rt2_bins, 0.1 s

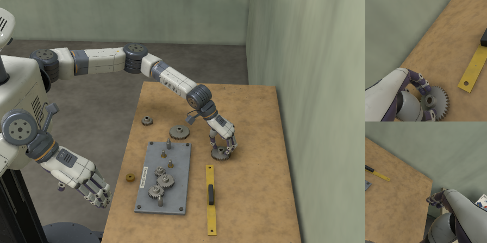R 456 -298 357, 0 0 -100, 100 0 0, 96, tips 15 -12 123, 21 106 124, 4 106 125, -13 107 122, -28 104 102. L 708 258 32, 0 0 -100, -96 28 0, 35, tips 15 -22 124, 24 -72 126, 7 -72 125, -10 -40 66, -21 -39 60. Camera 840 -865 1105, -19 74 -64, 97 23 -1

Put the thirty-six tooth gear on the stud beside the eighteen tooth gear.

0 128 128 128 128 128 128 0 128 128 128 128 128 128 128 128 128 128 128 128 128 128 128 128 128 128 128 128 128 163 128 128 128 128 128 128 128 128 128 128 128 128 128 128 128
